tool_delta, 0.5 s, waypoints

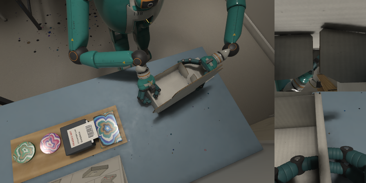R 104 721 215, 31 76 -57, -87 -2 -50, 5, tips 0 -9 126, 12 13 130, -12 14 131. L 300 690 339, -79 42 -44, 47 -6 -88, 126, tips 0 81 141, 12 -88 137, -12 -92 135. Base. Camera 742, 4 94 34, 100 -4 0

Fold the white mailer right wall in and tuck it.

R488502518499501499495t500503501i500495499m500497499 L500502502500500499500t500492504i500507504m500511506 B500500500
